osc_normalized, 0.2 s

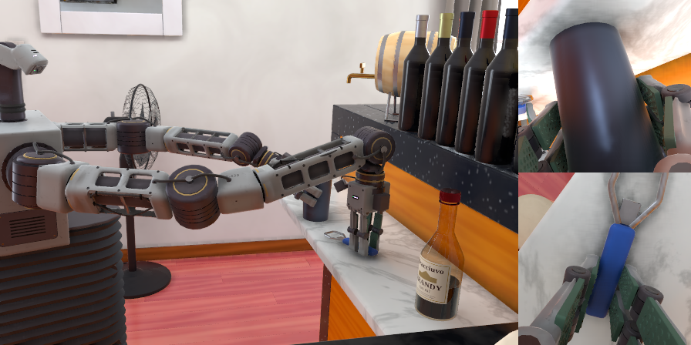R 674 -617 835, -1 0 -100, 100 9 -1, 22. L 720 -373 883, 59 -68 -44, 75 66 0, 74. Camera -88 -1406 1290, 50 83 -26, 86 -51 2

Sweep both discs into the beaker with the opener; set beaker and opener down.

[-0.002, -0.006, -0.037, 0.000, 0.000, 0.000, 0.08, 0.001, 0.006, 0.001, 0.009, -0.006, -0.001, -0.99]
